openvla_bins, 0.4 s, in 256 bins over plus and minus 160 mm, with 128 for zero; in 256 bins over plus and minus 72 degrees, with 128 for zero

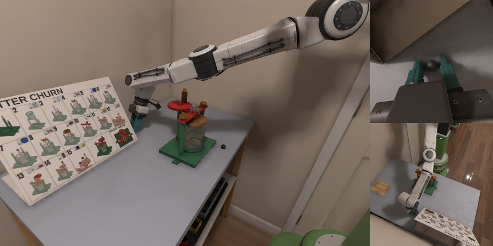R -249 22 910, -32 91 26, -56 -41 72, 34. Base. Camera 472, 6 -88 -46

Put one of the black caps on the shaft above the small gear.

128 128 127 128 128 128 0 128 128 128
